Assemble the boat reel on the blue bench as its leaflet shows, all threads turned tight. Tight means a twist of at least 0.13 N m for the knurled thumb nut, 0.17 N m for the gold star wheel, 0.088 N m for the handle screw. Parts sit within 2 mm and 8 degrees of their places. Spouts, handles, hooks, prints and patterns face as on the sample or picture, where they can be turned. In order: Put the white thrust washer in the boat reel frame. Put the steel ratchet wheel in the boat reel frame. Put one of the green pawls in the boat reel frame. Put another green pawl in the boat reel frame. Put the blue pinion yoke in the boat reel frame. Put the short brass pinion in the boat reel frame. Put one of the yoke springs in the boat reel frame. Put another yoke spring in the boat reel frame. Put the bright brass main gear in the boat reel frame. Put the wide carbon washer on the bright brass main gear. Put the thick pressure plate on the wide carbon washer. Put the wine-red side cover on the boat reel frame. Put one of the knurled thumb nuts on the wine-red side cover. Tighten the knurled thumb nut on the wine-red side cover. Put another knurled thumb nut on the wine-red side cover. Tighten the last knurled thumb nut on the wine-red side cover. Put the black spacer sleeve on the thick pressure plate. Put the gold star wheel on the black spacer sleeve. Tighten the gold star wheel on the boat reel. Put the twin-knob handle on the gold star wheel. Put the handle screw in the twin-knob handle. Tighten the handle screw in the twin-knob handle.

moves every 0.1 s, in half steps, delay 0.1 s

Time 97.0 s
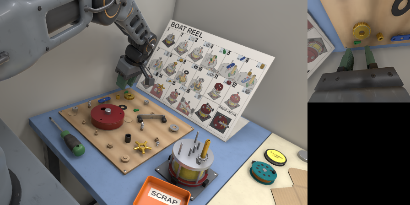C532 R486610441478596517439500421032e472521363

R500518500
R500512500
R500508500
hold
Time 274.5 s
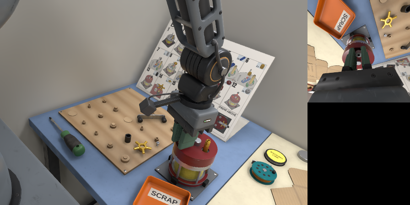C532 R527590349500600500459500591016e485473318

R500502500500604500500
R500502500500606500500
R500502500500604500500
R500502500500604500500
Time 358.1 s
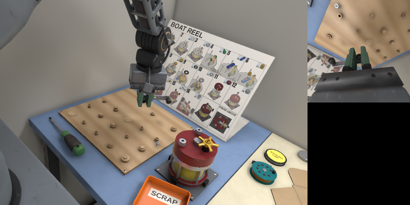C532 R504594395500600500402500481014e475484342

R512472483487532499500
R512490481485534499500
R510498481486534501500
R512498481486534503500
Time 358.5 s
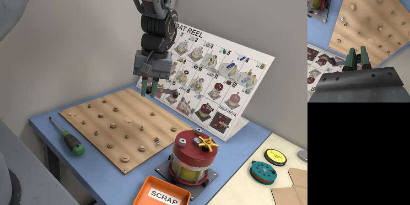C532 R507586391500600491400500504014e475481339

R512496481486534503500
R510496481486534503500
R508496482488534503500
R510496481489534505500
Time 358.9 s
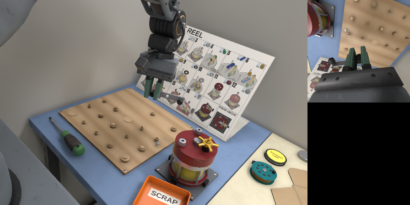C532 R509586387495598482404500527014e477483340

R510496481487534507500
R510496481487534507500
R508496482489534507500
R508496482490536509500
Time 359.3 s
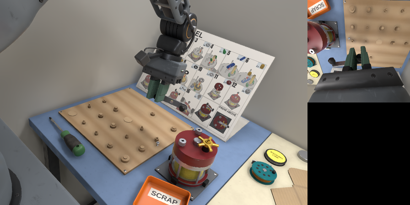C532 R511585383485596476414500551014e481485339

R509496484490536509500
R511496483492534508500
R509494484492534510500
R509494484492534512500
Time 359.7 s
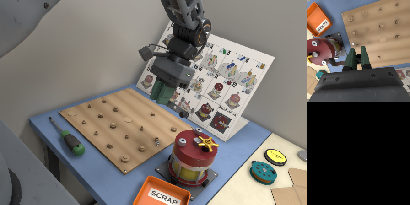C532 R513584379471592474433500575014e485487338

R509496484492534512500
R509496484492534512500
R509494486494534512500
R509494486494534512500
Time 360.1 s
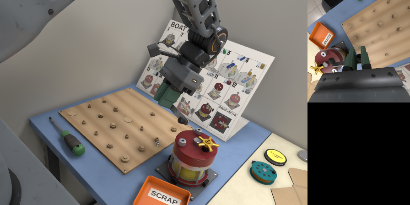C532 R515583375457588478455500590014e489489336

R509494486497534513500
R509496486497534513500
R509496486497534513500
R509496488499534513500
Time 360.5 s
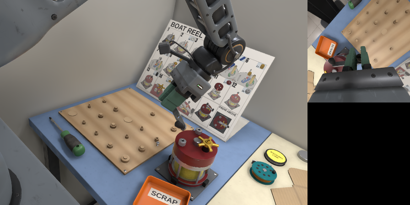C532 R517582372444582489481500598014e494490332

R509494488501534514500
R511494487501534514500
R511494487501534514500
R511494487501534514500
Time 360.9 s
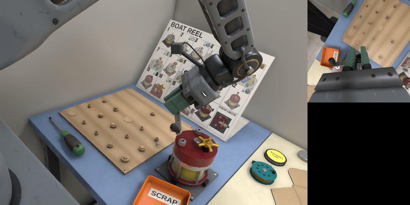C532 R519581370436577502504500600014e498490327

R511494487503534512500
R511494487505534511500
R512494489505534513500
R512494489505536513500
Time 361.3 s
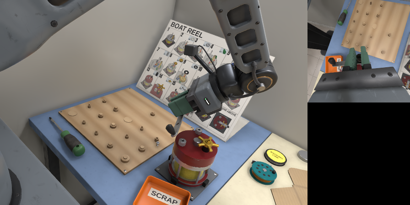C532 R522579367432569524533500594014e500489322

R514494489507536511500
R514494489507534511500
R514496489507534511500
R514496489509534510500
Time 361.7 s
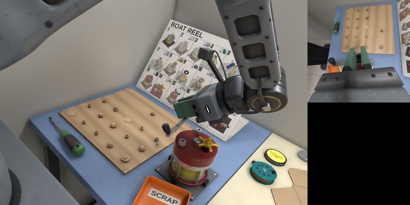C532 R525578364435561545557500582014e502487316

R515494486510534510500
R517494486510534508500
R516492488510534508500
R516492488512534508500
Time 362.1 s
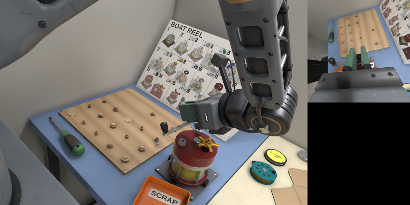C532 R527577362444554563574500567014e503486310

R518494488512534508500
R518494488512536508500
R517494486512536506500
R517494486513534503500
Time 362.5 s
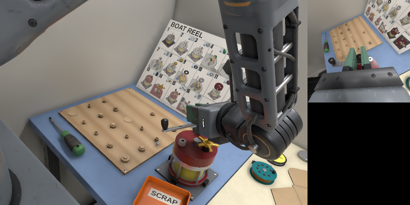C532 R532576359462544582591500542014e503484305

R517494486513534503500
R517494486513534503500
R519494485513534501500
R519494485515534501500
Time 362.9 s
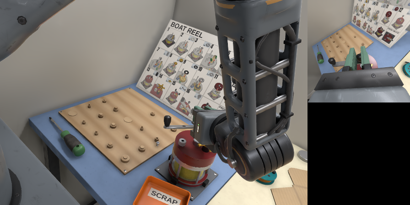C532 R535574356485535592599500516014e503482301

R519494483515536501500
R518494481514536499500
R519492483514534499500
R521494483514534497500
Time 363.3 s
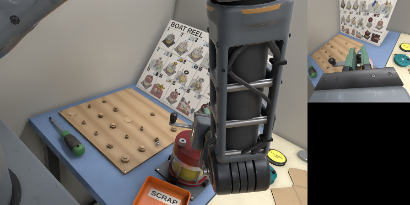C532 R540573352510525596599500489014e503482299

R520494481514534497500
R518494480512536497500
R518494481511536495500
R518494481513534493500
